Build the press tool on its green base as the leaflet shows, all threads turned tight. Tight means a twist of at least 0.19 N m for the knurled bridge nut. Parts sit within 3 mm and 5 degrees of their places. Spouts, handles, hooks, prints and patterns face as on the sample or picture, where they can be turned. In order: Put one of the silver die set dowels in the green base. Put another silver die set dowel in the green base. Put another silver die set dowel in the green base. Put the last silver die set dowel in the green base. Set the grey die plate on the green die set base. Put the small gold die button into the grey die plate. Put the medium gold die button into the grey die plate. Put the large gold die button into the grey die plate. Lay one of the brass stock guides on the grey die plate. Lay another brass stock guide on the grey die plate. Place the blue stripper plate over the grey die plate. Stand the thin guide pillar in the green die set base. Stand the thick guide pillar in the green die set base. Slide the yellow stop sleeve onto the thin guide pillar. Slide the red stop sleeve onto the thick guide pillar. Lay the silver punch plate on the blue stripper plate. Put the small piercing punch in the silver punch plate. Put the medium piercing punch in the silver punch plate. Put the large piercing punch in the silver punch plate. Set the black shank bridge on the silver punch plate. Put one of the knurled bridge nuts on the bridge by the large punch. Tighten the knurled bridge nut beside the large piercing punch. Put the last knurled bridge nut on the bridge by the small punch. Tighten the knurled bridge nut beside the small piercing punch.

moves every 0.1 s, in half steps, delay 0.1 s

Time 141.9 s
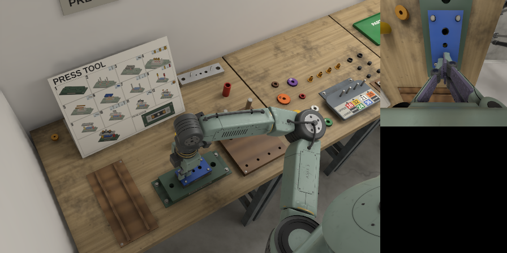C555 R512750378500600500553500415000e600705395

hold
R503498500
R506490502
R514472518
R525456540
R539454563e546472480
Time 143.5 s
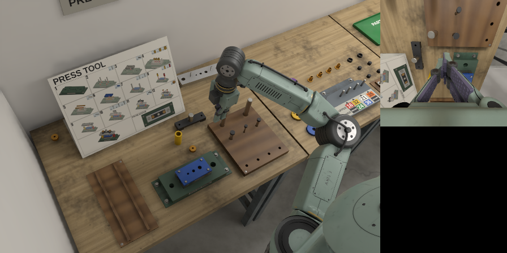C555 R542730425500600499553499415000e619696385

R525514542e503510502
R511512521
hold
R498502499
hold
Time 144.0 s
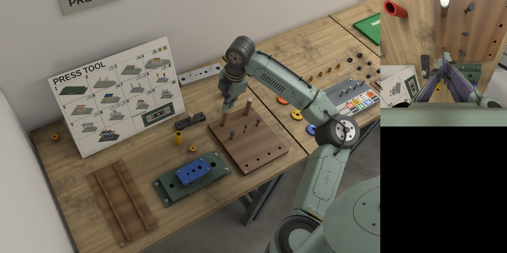C555 R548732435500600499553500415000e619698386

hold
hold
R500500500500500500528
hold
hold
hold
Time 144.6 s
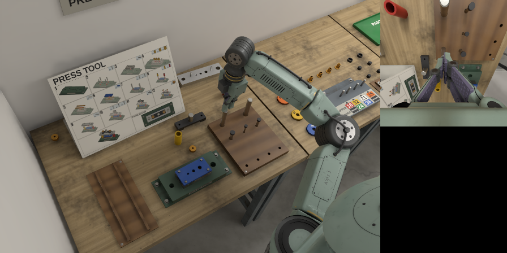C555 R548732435500600500553500415003e619698386

hold
hold
hold
hold
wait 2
R500514500
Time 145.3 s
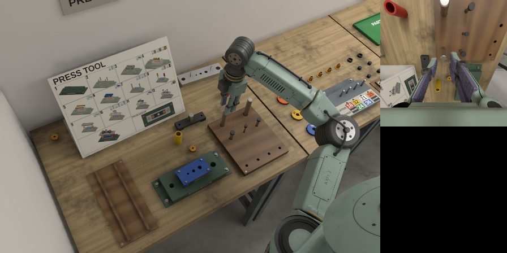C555 R548732435500600500553500415028e619698386

R502530501
R502540501
R500542500
R500536500
R500528500e506508499
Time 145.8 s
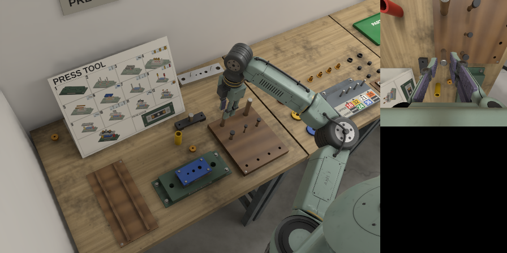C555 R548740435500600500553500415028e620702387

R500514500
R500504500
hold
hold
R500500500500500500472
hold
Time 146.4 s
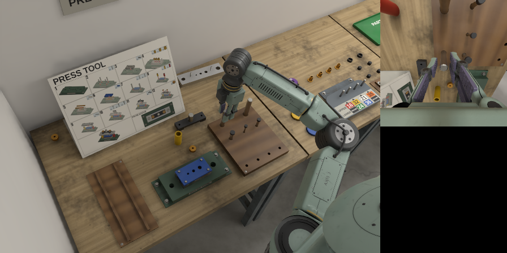C555 R548743435500600500553500415028e621703387

hold
hold
hold
hold
hold
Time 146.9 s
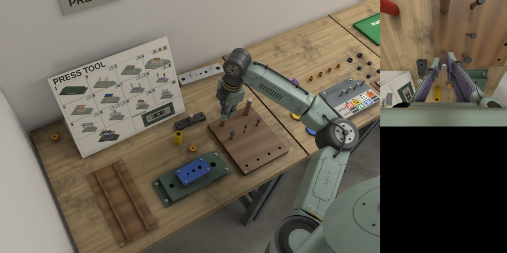C555 R548743435500600500553500415015e621703387

hold
hold
hold
R500478500
R498458499
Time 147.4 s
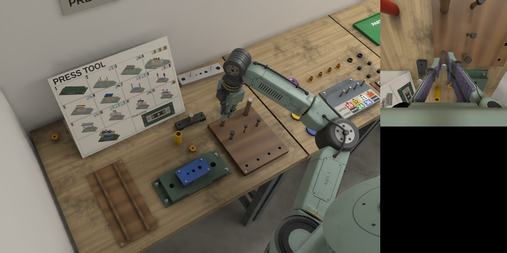C555 R548743435500600500553500415014e621703387

R491442488
R482438474e488464493
R465440450e485462493
R450448428e482464494
R439462415e480470497
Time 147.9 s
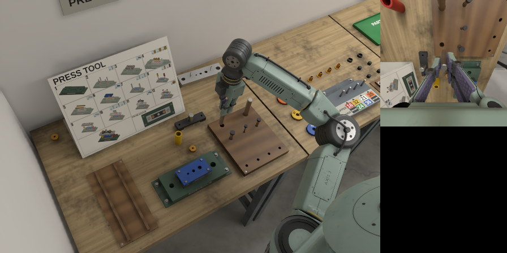C555 R546731432500600500552500415014e618696386

R438474414e476474499
R439482412e474478500
R436486410e470478502
R436488410e465476503
R436492410e460476502
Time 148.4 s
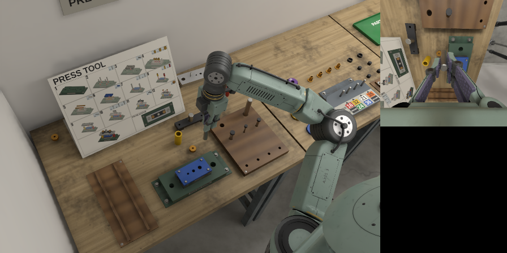C555 R530723409500600500553500415014e612689385

R436498410e456476501
R436502410e449484506
R437514411e441510520
R439528415e439518523
R451548432e451516518
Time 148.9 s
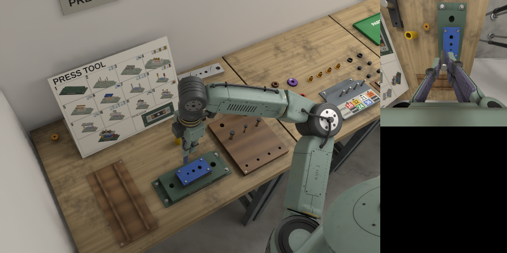C555 R511723383500600500553500415014e599685387

R465560450e467514513
R482554474e485516509
R493540489
R498520499
hold
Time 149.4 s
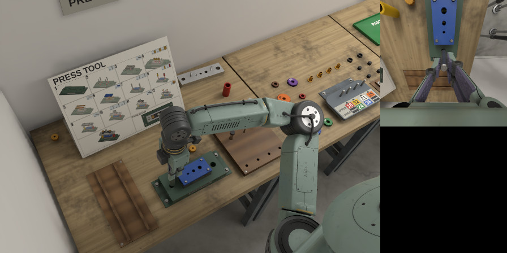C555 R503736372500600500553500415014e591689390

hold
hold
R500498503
R498498503
R498502503
R499504502
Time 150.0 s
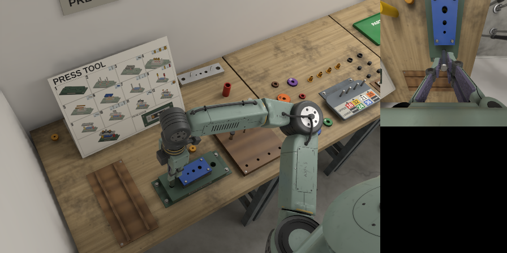C555 R503737372500600500553500415014e591690391

R500506500
R500508500
R500510500
R500512500
R500514500
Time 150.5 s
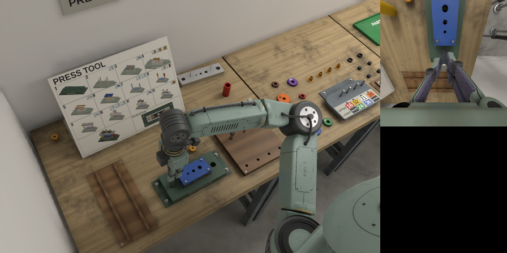C555 R503739372500600500553500415014e590691391

R499518502
R500522503
R500528503
R500530503
R499500502500500500500
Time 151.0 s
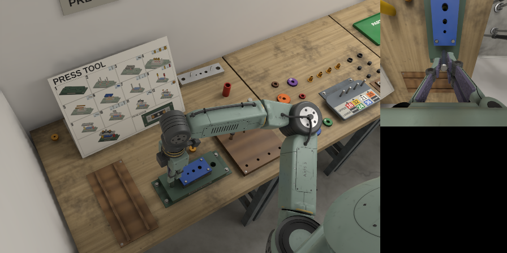C555 R503740372499600500553500415014e590692392

hold
hold
R502500501
hold
hold
R502502501501500498510
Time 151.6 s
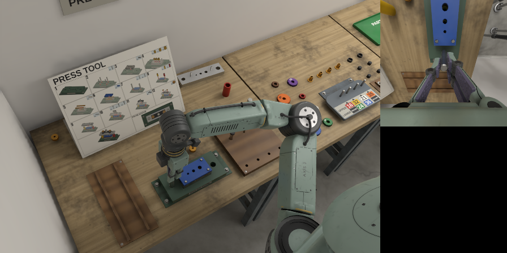C555 R503740372499600499553500415014e591692392

R502502501503500500508
hold
R500500500500500500500
hold
hold
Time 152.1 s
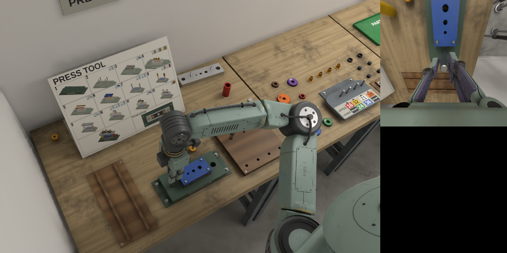C555 R503740372500600500553500415022e591692392

R500482500
R500464500
R500458497e497478490
R501464496
R500478497
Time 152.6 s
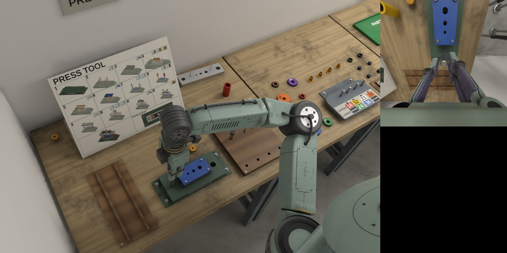C555 R503734372500600500553500415022e590689391

hold
R500500500
hold
R501500498500500500478
hold
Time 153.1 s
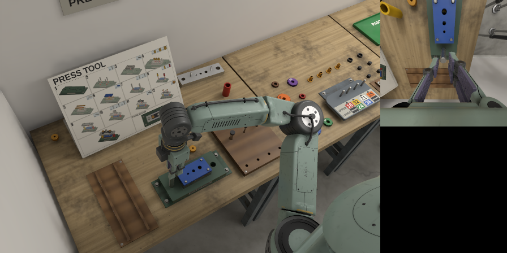C555 R503732372500600500553500415022e590688390

hold
hold
hold
hold
hold
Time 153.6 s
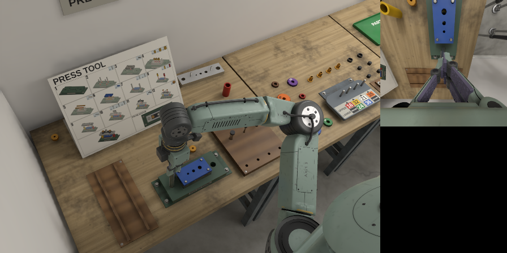C555 R503732371500600500553500415000e590688390

hold
R499502502
R500508503
R500510503
R500512503
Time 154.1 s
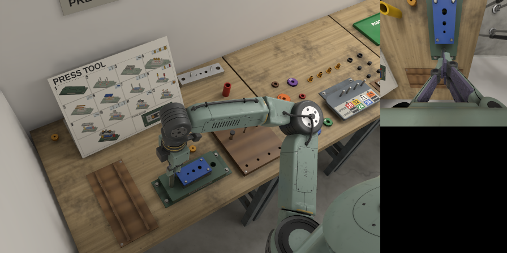C555 R503733372500600500553500415000e590688390

R500512500
R500516500
R499520502
R499526502
R500530503
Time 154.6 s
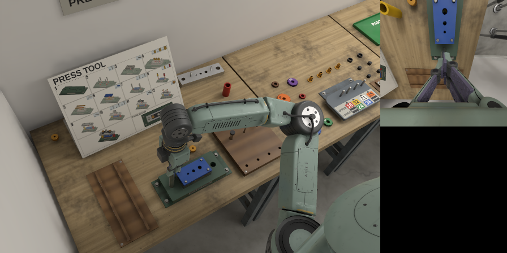C555 R503733372499600500553501415000e590689391

R500534503
R500538503500500497500
R499542502
R500542500e502508504
R502540501
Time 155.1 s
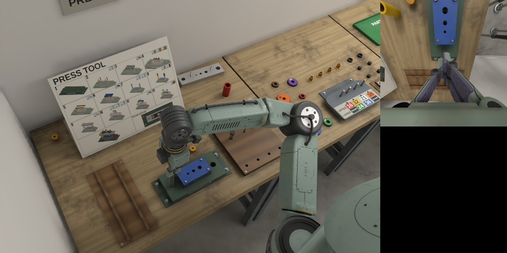C555 R503735372499600500552501415000e590690391

R502540501
R500542503
R498504503498500499500
hold
hold
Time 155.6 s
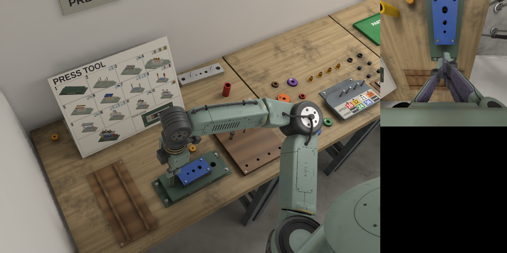C555 R503736372499600500552500415000e590690391

hold
R501504498
hold
R503502500501500498532
R503498500
R505490504
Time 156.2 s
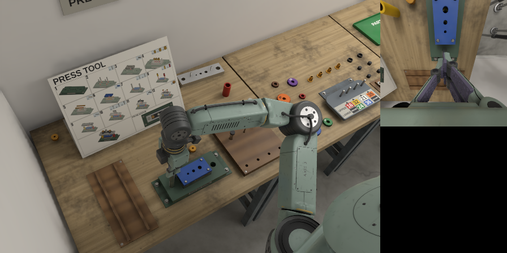C555 R503736372499600500552500415000e590690391

R517478518
R535472537e535496494
R553476559e556504493
R565482576e565514492
R572488581e567520491
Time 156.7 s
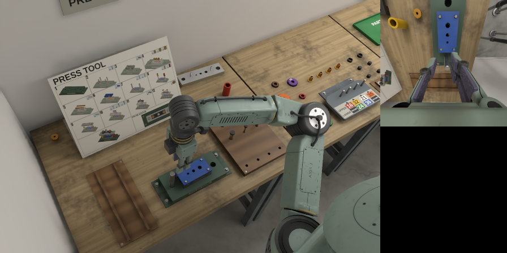C555 R510731380500600500552501415032e597690390

R573492582e563522491
R572494581e557520489
R573496582e553520488
R572496584e548510484
R573496582e545488474
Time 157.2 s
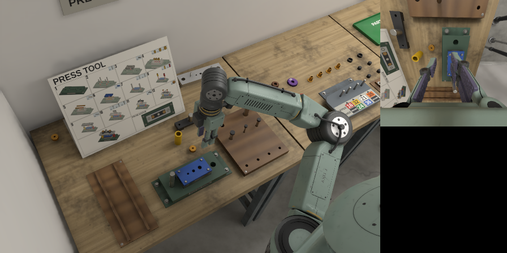C555 R529728402499600500552500415032e614696387

R573496582e538484474
R573498585e531500483
R573500585e523514493
R573502585e519514495
R575502583e512510497
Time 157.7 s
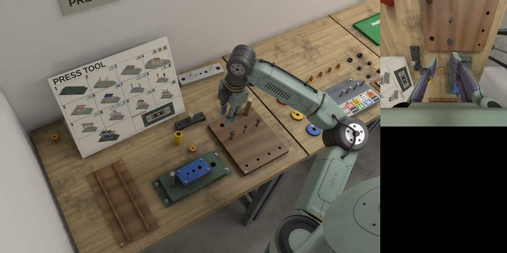C555 R549728424500600500552500415032e624696383

R573504582e510492490
R570508580e506484489
R564512575e498494499
R549518558e498506503
R527522536
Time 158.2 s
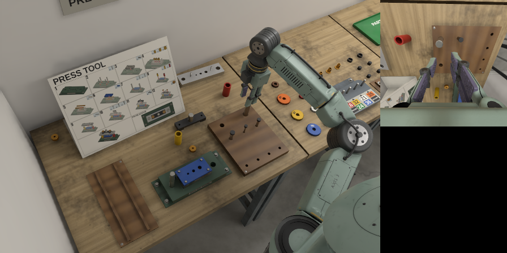C555 R568729445500600499552500415032e626696381

R511514516
hold
hold
R500502500
R500516500
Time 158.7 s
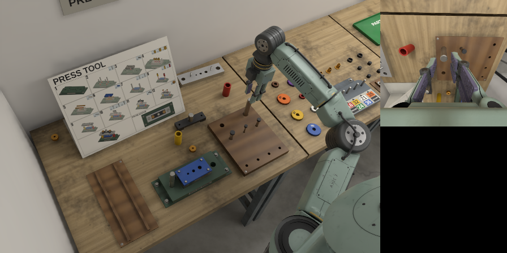C555 R572732450500600500552500415032e626698382

R500530500
R500538500
R502540501
R500536500
R500530500e504506501
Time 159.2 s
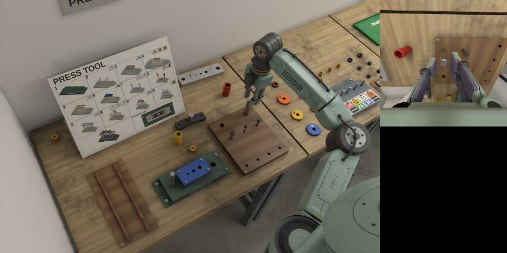C555 R572739450500600500552500415032e628702382

R500516500e503500500
hold
hold
hold
R498500499500500500468
hold
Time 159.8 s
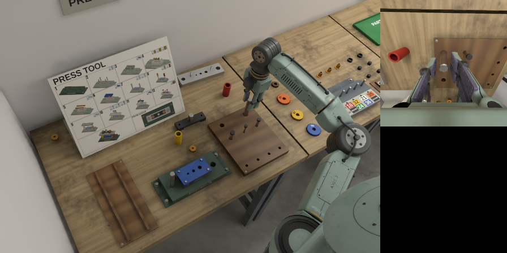C555 R572743450500600500552500415032e629703382

R500500500
hold
hold
hold
hold
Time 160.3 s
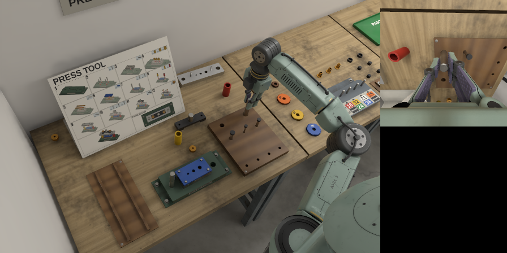C555 R572743450500600500552500415018e629703382

hold
hold
hold
hold
hold
R500480500
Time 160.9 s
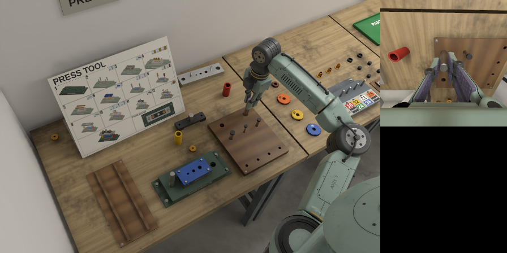C555 R572743450500600500552500415017e629703382

R498458499
R493442489
R486436476e491466493
R471444452e500468487
R458452430e505468484
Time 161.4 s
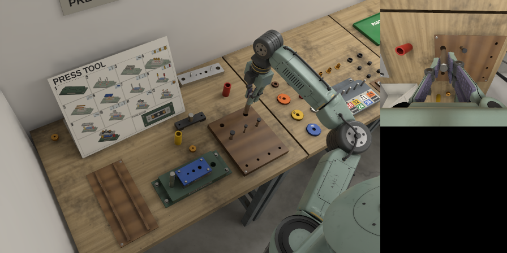C555 R570733447500600500552500415017e627698382

R451468416e508474483
R446480410e509482485
R445490407e506486489
R445494407e502486491
R444498409e496486495
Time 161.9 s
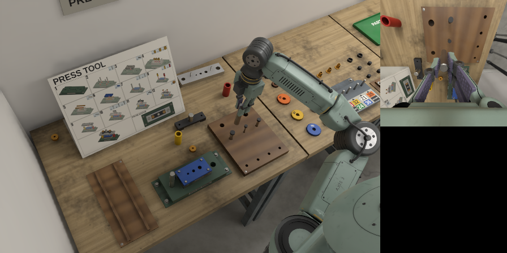C555 R558725426500600501552501415017e629692377

R443504407e492486497
R444510406e490486500
R445518407e488488503
R452534422e488496506
R461548439e490504510
